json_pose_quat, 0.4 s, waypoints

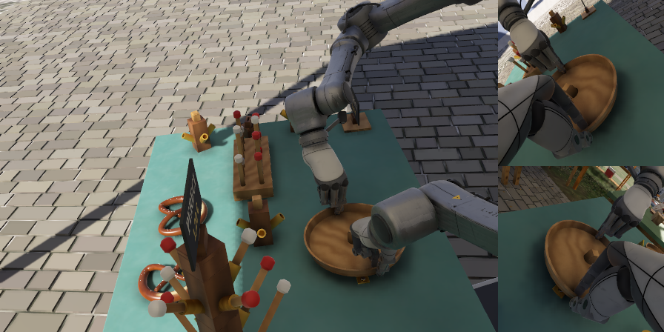R 502 -185 47, 0 0 -100, 0 100 0, 0, tips 17 42 134, 17 63 136, 7 49 67, -11 46 60. L 501 20 47, 0 0 -100, 0 100 0, 0, tips 17 -41 133, 17 -63 136, 7 -49 68, -11 -47 60. Base. Camera 835 669 772, -15 -83 -54, -96 26 -13
{"right": {"position": [0.502, -0.185, 0.047], "rotation": [0.000, 0.002, -1.000, -0.001], "gripper": 0.000, "thumb": [0.017, 0.042, 0.134], "index": [0.017, 0.063, 0.136], "middle": [0.007, 0.049, 0.067], "ring": [-0.011, 0.046, 0.060]}, "left": {"position": [0.501, 0.020, 0.047], "rotation": [0.000, 0.002, -1.000, -0.001], "gripper": 0.000, "thumb": [0.017, -0.041, 0.133], "index": [0.017, -0.063, 0.136], "middle": [0.007, -0.049, 0.068], "ring": [-0.011, -0.047, 0.060]}, "base": [0.000, 0.000, 0.000]}

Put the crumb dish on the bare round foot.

{"right": {"position": [0.503, -0.185, 0.046], "rotation": [0.002, 0.001, -1.000, 0.002], "gripper": 0.013, "thumb": [0.016, 0.032, 0.134], "index": [0.016, 0.072, 0.135], "middle": [0.007, 0.047, 0.076], "ring": [-0.011, 0.044, 0.069]}, "left": {"gripper": 0.013, "thumb": [0.015, -0.031, 0.134], "index": [0.016, -0.072, 0.135], "middle": [0.007, -0.047, 0.076], "ring": [-0.011, -0.044, 0.069]}, "base": [0.000, 0.001, 0.000]}
